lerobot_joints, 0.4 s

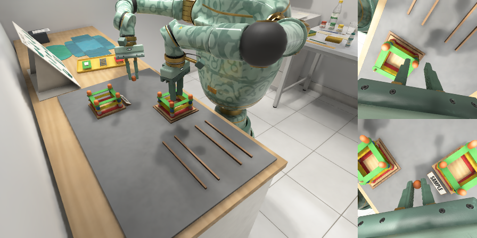R joints 106 54 -95 121 -109 77 -23, 459 -153 135, 15 35 -93, 92 -38 1, 17. L joints 115 25 -102 118 128 -94 50, 394 64 132, 0 -1 -100, 93 35 -1, 32. Torso joints 280. Base. Camera 760 611 550, -44 -64 -63, -82 58 -2
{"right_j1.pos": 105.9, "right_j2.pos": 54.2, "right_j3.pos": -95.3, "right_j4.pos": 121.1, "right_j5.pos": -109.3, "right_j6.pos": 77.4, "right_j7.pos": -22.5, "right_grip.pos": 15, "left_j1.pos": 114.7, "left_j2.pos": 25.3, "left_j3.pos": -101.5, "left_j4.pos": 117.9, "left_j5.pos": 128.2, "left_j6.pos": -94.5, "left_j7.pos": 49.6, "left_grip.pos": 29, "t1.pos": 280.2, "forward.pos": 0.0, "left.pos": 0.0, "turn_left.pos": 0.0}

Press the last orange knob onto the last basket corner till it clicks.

{"right_j1.pos": 104.6, "right_j2.pos": 47.6, "right_j3.pos": -94.1, "right_j4.pos": 131.6, "right_j5.pos": -106.7, "right_j6.pos": 77.2, "right_j7.pos": -30.1, "right_grip.pos": 7, "left_j1.pos": 115.0, "left_j2.pos": 31.7, "left_j3.pos": -102.2, "left_j4.pos": 121.3, "left_j5.pos": 127.9, "left_j6.pos": -95.4, "left_j7.pos": 47.0, "left_grip.pos": 29, "t1.pos": 280.2, "forward.pos": 0.0, "left.pos": 0.0, "turn_left.pos": 0.0}
